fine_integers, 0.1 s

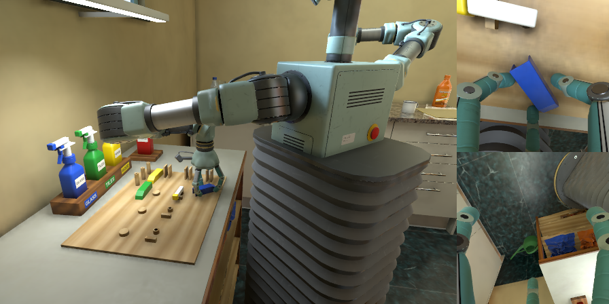R 306 -389 312, 0 0 -100, 0 100 0, 142, tips 0 -82 147, 71 41 147, -71 41 147. L 322 222 28, 0 0 -100, 100 -5 0, 54, tips 0 35 146, 31 -18 147, -30 -17 146. Base. Camera -418 627 494, 77 -52 -36, -55 -83 2
30602,-38863,31154,21,31415,24,14210,0,-8183,14668,7073,4082,14673,-7071,4081,14674,32245,22213,2795,-22704,-21697,54,5379,0,3492,14630,3051,-1752,14678,-2990,-1737,14650,0,0,0

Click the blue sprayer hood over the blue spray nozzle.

30643,-38889,31130,19,31410,29,14210,0,-8180,14669,7068,4079,14675,-7068,4079,14675,32286,22240,2790,-22718,-21697,43,5189,0,3347,14629,2847,-1644,14675,-2842,-1644,14647,3,2,-1
